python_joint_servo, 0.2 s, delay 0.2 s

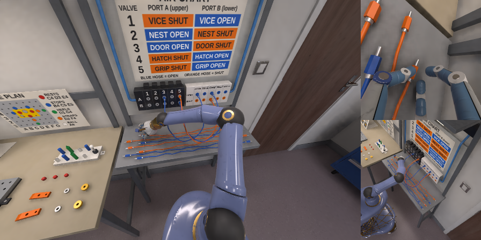R joints -151 -56 -110 102 -69 23 73, 607 283 29, 41 57 -71, 91 -20 36, 21, tips 0 -19 147, 16 9 147, -16 9 147. Torso joints 425. Base. Head -10 41. Camera 23 136 617, 74 -13 -66, -18 -98 0
arm.servo_j([-2.636, -0.985, -1.925, 1.784, -1.204, 0.394, 1.272])
arm.gripper.move(0.021)
arm.move_thumb(0.000, -0.019, 0.147)
arm.move_index(0.016, 0.009, 0.147)
arm.move_middle(-0.016, 0.009, 0.147)
torso.move(0.425)
base.move(0.000, 0.000, 0.000)
head.move(-0.176, 0.717)

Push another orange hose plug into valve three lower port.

arm.servo_j([-2.632, -0.946, -1.951, 1.811, -1.221, 0.362, 1.331])
